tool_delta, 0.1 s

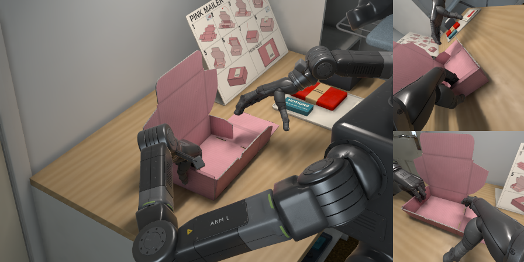R 177 935 1315, -28 83 -48, -86 1 52, 96, tips 15 -26 115, 21 119 116, 4 121 116, -13 122 112, -28 118 92. L -18 999 1161, -1 100 10, -55 7 -83, 12, tips 15 -34 125, 24 -61 126, 6 -61 126, -9 -39 64, -21 -39 60. Base. Camera 1044, 0 59 81, 100 0 0

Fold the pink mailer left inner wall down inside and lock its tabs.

R517525508495512515500t500498499i500501499m500501499r500501499l500501500 L506508526494507501488t500501500i498510496m499509496r498493515l501500500 B500500500
